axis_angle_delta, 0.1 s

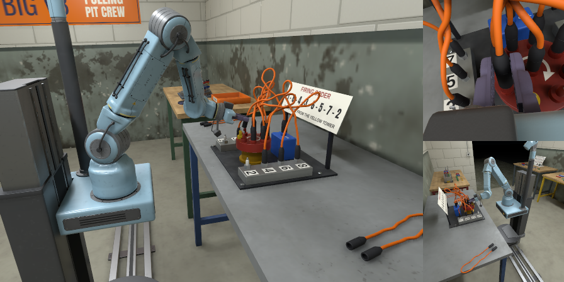R 562 92 1015, 95 -13 -29, -13 -99 1, 17. Base. Camera 195 -924 1297, 21 92 -33, 97 -23 -3

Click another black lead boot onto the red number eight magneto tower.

position: -1.0 0.2 0.0; rotation: 0.04 1.00 0.08 0.7; gripper: 0.0
base: 0.0 0.0 0.0
